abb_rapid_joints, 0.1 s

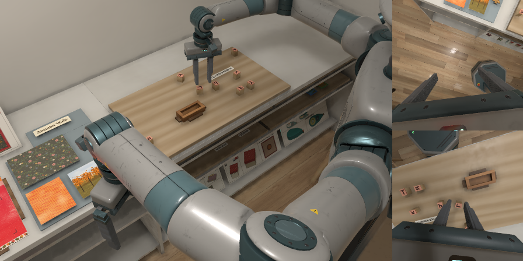R joints 86 39 -87 94 -93 90 -75, 645 -223 105, -1 0 -100, 77 64 -1, 39. L joints -19 121 19 108 117 -79 26, 491 485 289, 0 0 -100, 0 -100 0, 128. Torso joints 673. Camera 182 791 996, 30 -62 -73, -90 -43 -1
T_ROB_R: MoveAbsJ [86.0,38.7,-87.3,94.0,-92.9,90.5,-74.6], vmax, fine, tool0;
T_ROB_R: g_MoveTo 39.5;
T_ROB_L: MoveAbsJ [-18.7,120.9,19.3,107.8,117.4,-79.4,25.6], vmax, fine, tool0;
T_ROB_L: g_MoveTo 128.0;
Set_torso [673.2];

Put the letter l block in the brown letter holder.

T_ROB_R: MoveAbsJ [83.8,38.2,-88.0,89.9,-95.3,88.0,-75.0], vmax, fine, tool0;
T_ROB_L: MoveAbsJ [-18.6,120.8,19.3,107.8,117.3,-79.5,25.6], vmax, fine, tool0;
